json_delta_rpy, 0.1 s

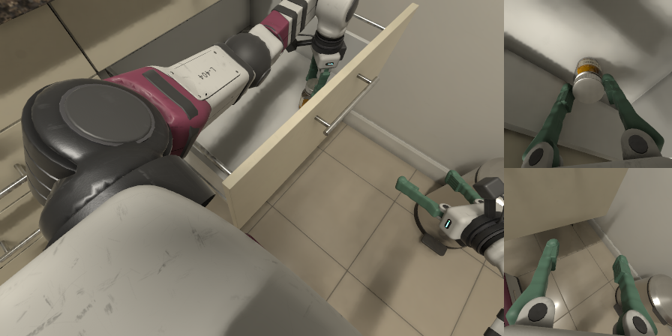R 471 -87 154, 56 66 -50, 76 -64 0, 90. L 583 256 103, 0 0 -100, 65 76 0, 47. Camera 94 42 596, 33 30 -89, 68 -74 0

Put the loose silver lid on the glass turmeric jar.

{"left": {"position": {"x": 0.0, "y": 0.0, "z": -0.5}, "rotation": {"roll": 0.0, "pitch": -0.1, "yaw": -7.3}, "grip": 0.35}}
